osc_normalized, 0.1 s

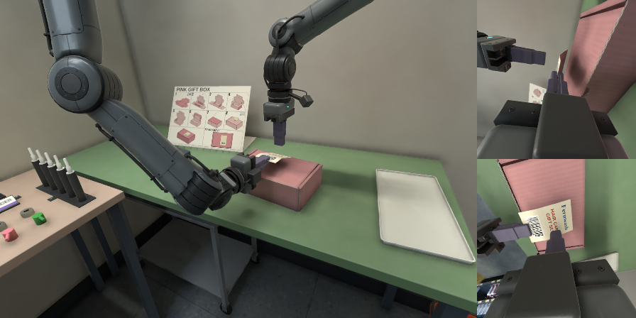R 331 -42 167, 0 0 -100, 99 -15 0, 0. L 265 -18 128, 98 -18 -4, -4 1 -100, 0. Base. Camera -307 -278 445, 77 47 -44, 49 -87 -7

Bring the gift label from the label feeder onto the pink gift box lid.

[0.000, 0.000, 0.000, 0.000, 0.000, 0.000, 1.00, 0.000, -0.015, 0.001, 0.000, 0.000, 0.000, 1.00, 0.000, 0.000, 0.000]
